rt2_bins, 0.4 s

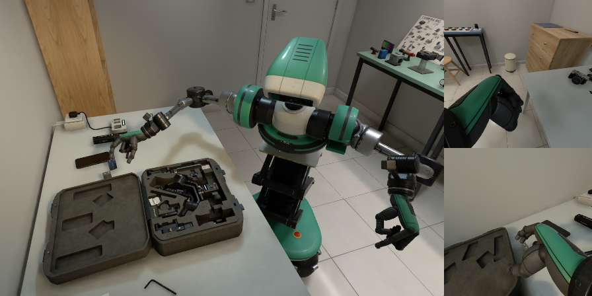R 563 -562 874, 78 10 -62, 17 -98 6, 59, tips 15 10 125, 23 84 126, 6 84 125, -10 40 66, -22 39 60. L 624 375 981, 47 -40 -79, -64 -77 0, 0, tips 21 -44 80, 17 -48 124, 6 -44 74, -10 -41 66, -22 -39 59. Base. Camera 1235 215 1615, -73 -35 -58, -45 89 2

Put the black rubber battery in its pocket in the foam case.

0 78 58 128 115 146 63 95 128 128 128 128 128 128 128 128 128 128 128 128 128 128 128 128 128 128 128 128 128 255 128 128 128 128 128 128 128 128 128 128 128 128 128 128 128 128 128 128
